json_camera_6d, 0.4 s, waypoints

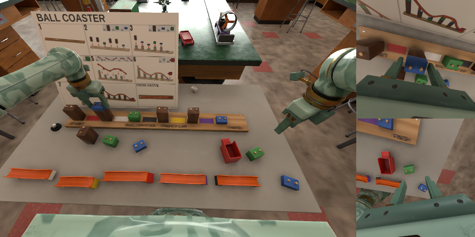R 347 26 432, 1 60 80, 92 -32 23, 50. L -351 -57 593, 1 59 81, 100 2 -3, 64. Base. Head 1 54. Camera 1320, 0 -59 -81
{"right": {"position": [0.347, 0.026, 0.432], "rotation": [-0.399, -0.734, 0.549, 0.917, -0.324, 0.233], "gripper": 0.050}, "left": {"position": [-0.351, -0.057, 0.593], "rotation": [0.031, -0.806, 0.591, 0.999, 0.016, -0.030], "gripper": 0.064}, "base": [0.000, 0.000, 0.000], "head": [0.023, 0.944]}

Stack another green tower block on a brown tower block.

{"right": {"position": [0.347, 0.026, 0.432], "rotation": [-0.399, -0.734, 0.549, 0.917, -0.324, 0.233], "gripper": 0.050}, "left": {"position": [-0.351, -0.058, 0.591], "rotation": [0.031, -0.807, 0.590, 0.999, 0.016, -0.030], "gripper": 0.064}, "base": [0.000, 0.000, 0.000], "head": [0.023, 0.944]}
